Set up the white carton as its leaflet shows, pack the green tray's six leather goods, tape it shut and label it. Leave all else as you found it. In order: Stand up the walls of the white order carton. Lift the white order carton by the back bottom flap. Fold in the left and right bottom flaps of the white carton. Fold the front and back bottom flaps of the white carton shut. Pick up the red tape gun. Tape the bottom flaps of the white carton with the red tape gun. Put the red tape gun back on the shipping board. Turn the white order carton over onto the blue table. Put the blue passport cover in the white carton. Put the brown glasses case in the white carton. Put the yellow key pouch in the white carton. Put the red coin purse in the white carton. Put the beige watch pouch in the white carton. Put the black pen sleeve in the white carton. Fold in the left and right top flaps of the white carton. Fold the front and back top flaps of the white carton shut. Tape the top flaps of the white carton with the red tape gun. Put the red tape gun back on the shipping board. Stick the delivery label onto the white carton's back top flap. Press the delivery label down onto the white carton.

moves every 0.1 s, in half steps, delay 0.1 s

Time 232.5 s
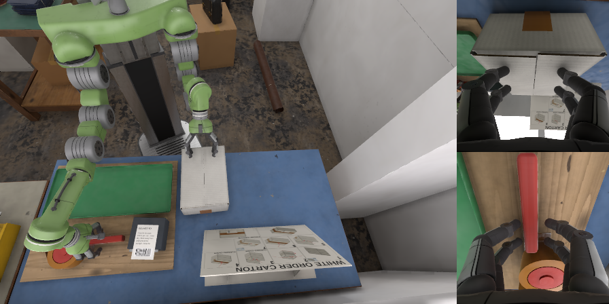C561 R389716271500600500511500401036t518474647i518526647m482526646r482474647e381672345 L484694356504580440600501508078t518547647i518453647m482452647r482548647e468705437

Rt500505500i500495500m500495500r500505500 Lt501504500
R503498501t500505500i500495500m500495500r500505500 Li500492500
Rt500505500i500495500m500495500r500505500 Lt501505500
Rt500499500i500495500m500495500r500505500
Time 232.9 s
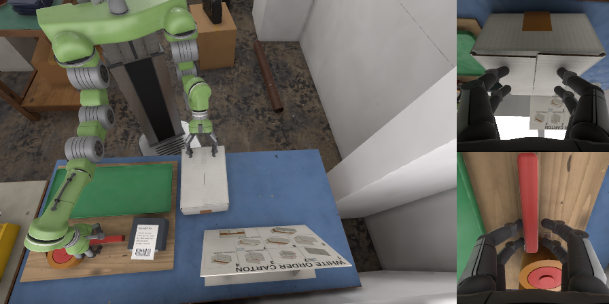C561 R389716271500600500511500401024t518480647i518520647m482520646r482479647e381672345 L484694356505580440600501509078t518547647i518453647m482452647r482548647e468706437

Ri500495500m500495500r500505500 Lt501505499i500492500
Ri500499500m500495500r500501500 Li500491500
Rt500509497i500489496m500490496r500512496
Rt500521492i500473487m500474487r500528487 Lt501504500
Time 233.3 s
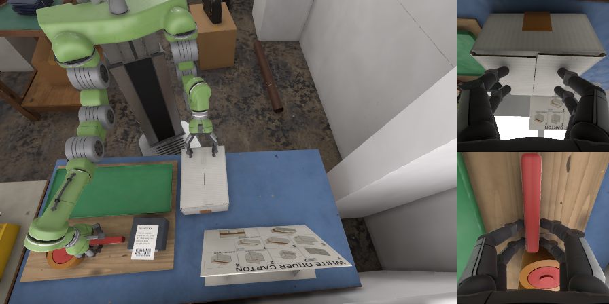C561 R390716271500600500511500401022t518479647i518517647m482516647r482481647e381672345 L485694356504580440600501509080t518548646i518453646m482452647r482548647e468706437

Rt500529485i500461475m500462475r500542474
Rt500529484i500460473m500460473r500543472 Li500491500
Rt500528485i500460474m500461474r500542473
Li500490500
hold
Lt501504501
hold
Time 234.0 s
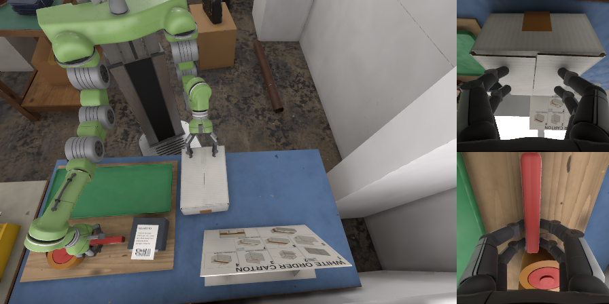C561 R390716271500600500511500401015t518484645i518515646m482514646r482483646e381672345 L485694356505580440600501509080t518548646i518453646m482452647r482548647e468706437

hold
hold
Li500489500
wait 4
R501472502
R501442502 Lt501505500
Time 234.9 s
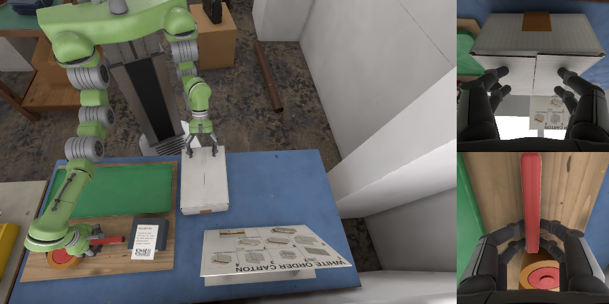C561 R390716271500600500511500401015t518484645i518515646m482515646r482483646e381671345 L485694356505580440600500509080t518548647i518452646m482452647r482548647e468706437

R506414503499498498500
R517398507499498494500 Li500488501
R538400512499500485500
R557410518501500477500e504442503 Lt501505499
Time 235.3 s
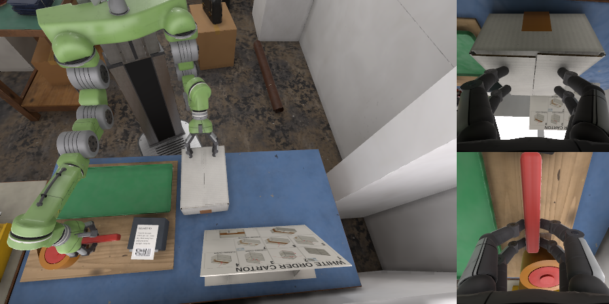C561 R392698272505600500512500401015t518484645i518515646m482515646r482483646e381656345 L485694356505580440600501509081t519549647i518452647m482452647r482548647e468705438

R568422521503500471500e504464503 Li500488500
R572426521501500468500e503466505 Lt501503500
R573428523501500468500e504470507 Lt501502500
R574426524503498467500e505478504
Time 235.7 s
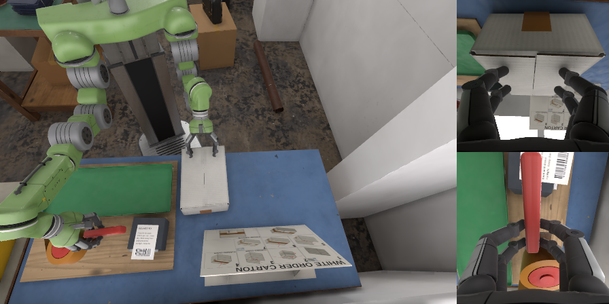C561 R405684275524597501512499401015t518484645i518515646m482515646r482483646e381650346 L485694356504580440600501509082t519550646i518452647m482452647r482548647e469705438

R573428523503498467500e505484502 Lt501501500i500488499
R573428523502500465500e505492502
R573428523500500466500 Li500488499
R576430524501498468500
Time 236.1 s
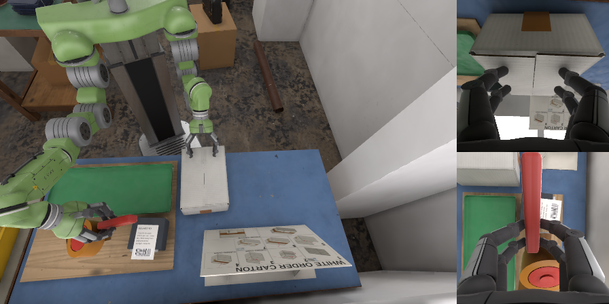C561 R423667280551586503511497401015t518484645i518515646m482515646r482483646e382647347 L485694356504580440600501509082t519549646i518452647m482452647r482548647e469705438

R577430523502498465500 Lt501501500
R577434523502500465500 Lt500500501
R581444521503500462500e514528497
R589456519501500459500
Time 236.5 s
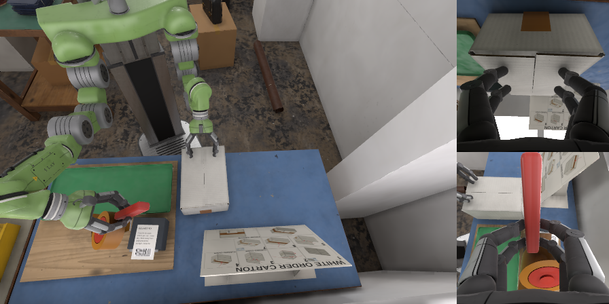C561 R437654284569573505511496401015t518484645i518515646m482515646r482483646e384646348 L485694356505580440600501509082t519549646i518451646m482452647r482548647e468705438

R596474515502498456500
R601484512501498454500 Lt501500500
R603496511503500453500 Li500490500
R602500510502500452500
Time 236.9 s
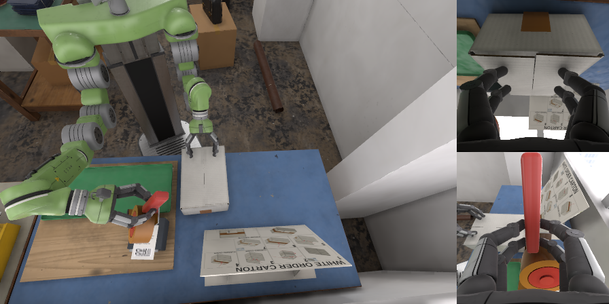C561 R461647288590544507511495401015t518484645i518515646m482515646r482483646e390661348 L485694356505580440600501509082t518549647i518451646m482452647r482548647e468705437

R604502509502500452500 Lt501500500
R602502510500500453500
R588502508501500459500
R569502507501500468500 Lt501499500i500491500
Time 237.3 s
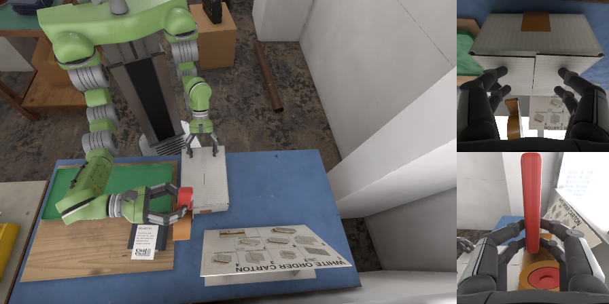C561 R483646290599511509509493401015t518484645i518515646m482515646r482483646e398673350 L485694356505580440600501509082t518549646i518451646m482452647r482548647e469705437

R539500505500502482500
R512500501499502494500
R498498501 Lt501500501i500492500
hold
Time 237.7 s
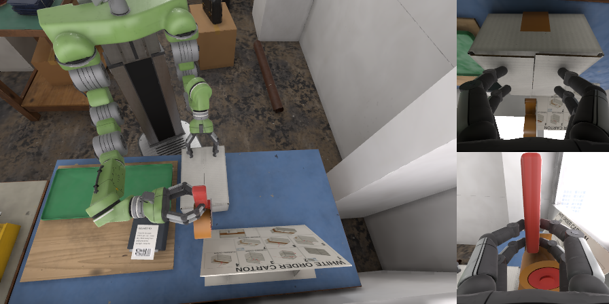C561 R490646290600500508508493401015t518484645i518515646m482514645r482483646e400676351 L485694356505580440600501509082t518548646i518450646m482452647r482548647e469705437

Li500493500
hold
R499500503 Lt501499500
R498500501 Li500493501
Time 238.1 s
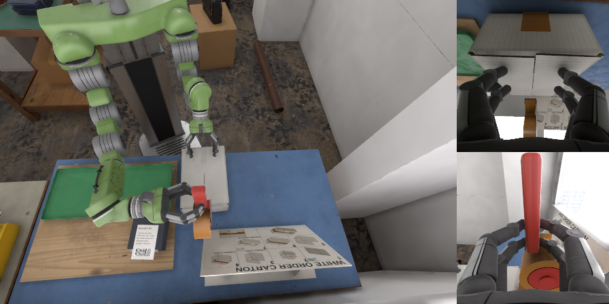C561 R489646291600500508508493401015t518484645i518515646m482514645r482483646e400676351 L485694356505580440600500509082t519549647i518451646m482452647r482548647e468706437

R498500501
hold
Li500494501
hold
R500508500
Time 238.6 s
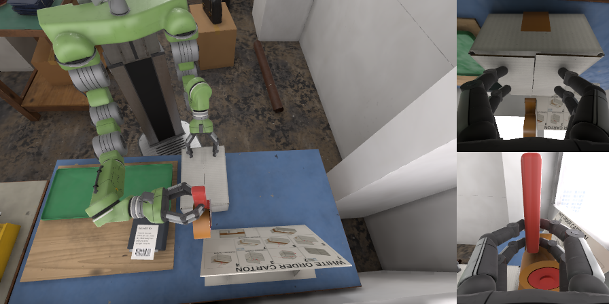C561 R489646291600500508508493401015t518484645i518515646m482514645r482483646e400676351 L485694356505580440600501509082t519549647i518451647m482452647r482548647e469705437

R500526500500500500500
R501546497503500501500 Lt500498501i500494500
R500560496504500500500
R499566498506500499500
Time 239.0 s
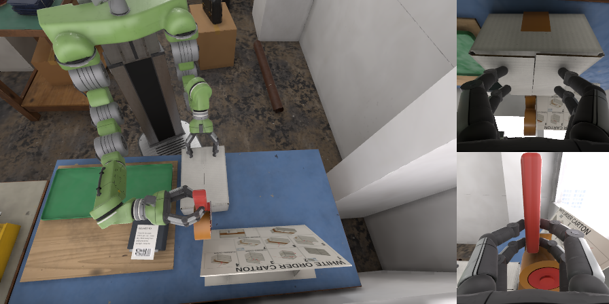C561 R489654290600500508508495400015t518484645i518515646m482514645r482483646e400679352 L485694356505580440600501509082t518549647i518451647m482452647r482548647e469705437

R499564503504500500500 Li500495500
R499546516503500501500 Lt501498500
R498522530503500501500
R497506542m500461475r500540475
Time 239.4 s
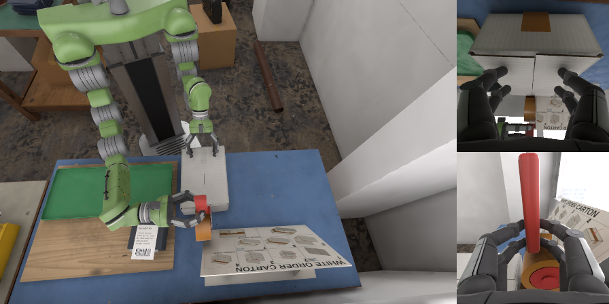C561 R489666293600500508508498400015t518484645i518515646m482517646r482485646e398688356 L485694356505580441600501509082t518549647i518451646m482452647r482548647e468705437

R496500545 Li500496501
R496500540504498500500r500536477 Lt501497500
R498500535
R500500525t502528485m500455474r500533479 Li500496501
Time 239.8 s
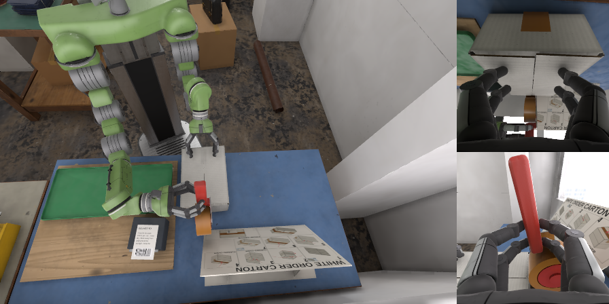C561 R488666300600500508508496400015t516483645i518514646m482521646r482489645e397693362 L485694356505580441600501509082t518549647i518451646m482452647r482548647e468705437

hold
R499498507509500500500m500454473r500531480 Li500497501
hold
R501498506
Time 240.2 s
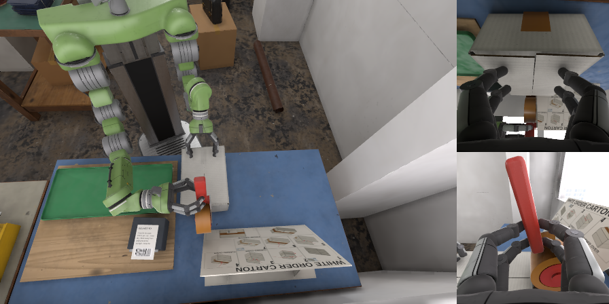C561 R488666301600500507507496400015t516483645i518514646m482521647r482490645e397694363 L485694356505580441600501509082t519549646i518451646m482452647r482548647e468705437

R501494506
R502486508507498501500 Lt500496500
R501476511i499461475m499454473r499530481
R500468513504498500500 Li500498501
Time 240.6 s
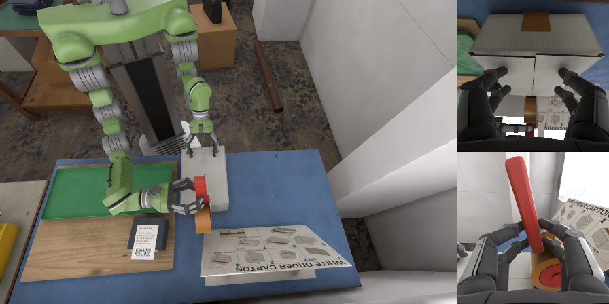C561 R488664302600500508508495400015t516483645i518514646m482521647r482490645e397693363 L485694356505580441600501509082t518549646i518451646m482452647r482548647e468705438

R500466513504498500500t503529485i499461474m499454472r499530481
R500466513504500500500 Lt501496501
R500466513504500500500i499461474m499454472r499530481
R499466512504500500500i499461474m499454472r499530481 Lt501495501
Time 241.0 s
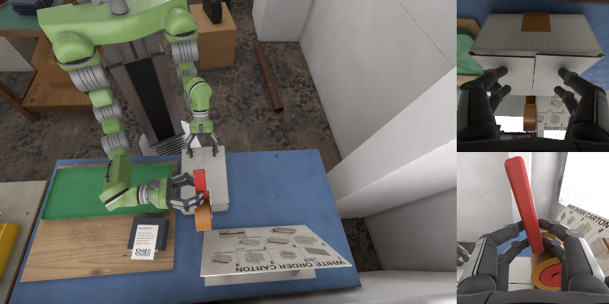C561 R488658304600500508508491401015t516483645i518514646m482521647r482490645e397692363 L485694356505580441600501509082t518549647i518451646m482452647r482548647e468705438

R502466504503498501500i499461475m499454472r498530482 Li500499501
R503468489503498501500i498461475m499454472r498530482
R502472483500500500500i498461474m498454472r498530481
R501478488495500498500i498461474m498454472r498531481
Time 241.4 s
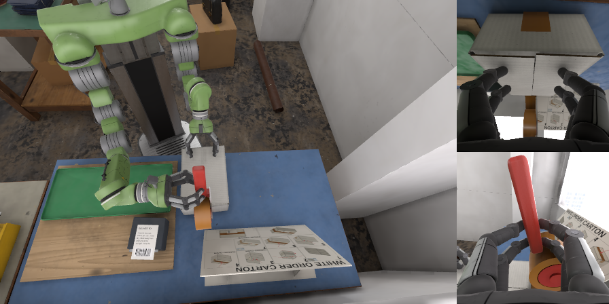C561 R488652302600500509509487401015t517483645i518515646m482519646r482488645e398687360 L485694356505580440600501509082t518549647i518451646m482452647r482548647e468705437

R500482504490500498500i498461474m498454471r498532480
R499488519487500500500i498461474m498455470r498534479
R498490530484502499500i498461474m498456471r498535479 Lt501495500i500500501
R497492533483500498500i498461474m498457471r498536478
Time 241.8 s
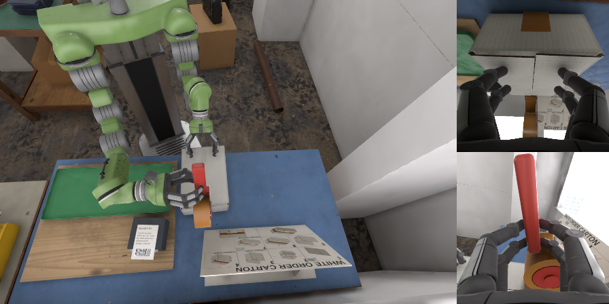C561 R488650305600500508508477403015t518483645i518514646m482517646r482486646e398688361 L485694356505580440600501509082t518549647i518451646m482452647r482548647e468705437

R497494533486500498500i498461474m498457471r498536478
R498498530486500498500i498461474m498457471r498536478
R497502529487500498500i498461474m498457472r498537478
R498506526488498499500i498461474m498457472r498537478 Lt501494500i500501501
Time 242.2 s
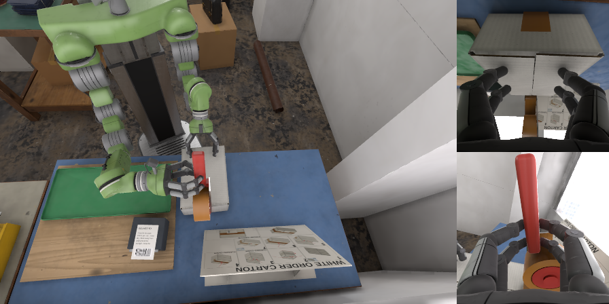C561 R487649312600500508507466406015t518483645i518514646m482516646r482485646e398692365 L485694356505580440600501509082t518549647i518451646m482452647r482548647e468706437

R498508526488498499500i498461474m498457472r498537478
R498510526488500499500i498461474m498457472r498537478
R498510526488500499500i498461474m498458473r498536478
R498510526490500498500i498461474m498458473r498536478
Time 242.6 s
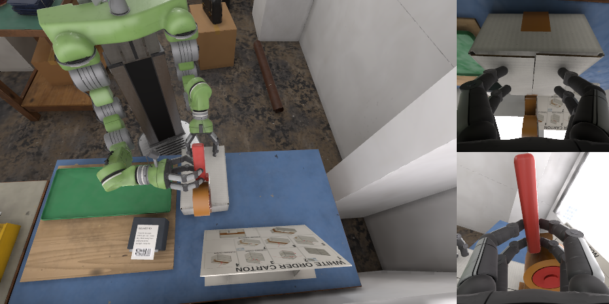C561 R487651316600500508507458409015t518483645i518514646m482517646r482486646e397695367 L485694356505580440600501509082t518549647i518451646m482452647r482548647e469706437

R498510530493500499500i498461474m498458473r498536478
R497508538496500500500i498461474m498458473r498536479 Li500502501
R497504542i498461474m498458473r498535479
R498504544500498500500i498461474m498458473r498536479
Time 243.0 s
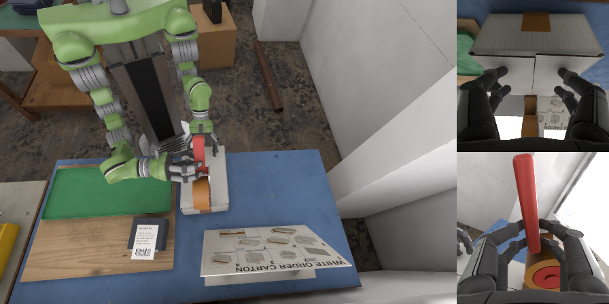C561 R486652323600500508507452413015t518483645i518514645m482517646r482486646e396699372 L485694356505580440600501509082t518549647i518451646m482452647r482548647e469706437

R497502547i498461474m498458473r498535479 L502508499500500500500
R496504545i498461474m498458473r498535479e497512515 L512488501496498500500i500502501e503492505
R496502545500500500500i498461474m498458473r498535479e494518528 L532478506492494502500t501494500i500503501e511492508
R497502547i498461474m498458472r498535479e494516532 L559482510489486506500t500499500i500501500e523500508
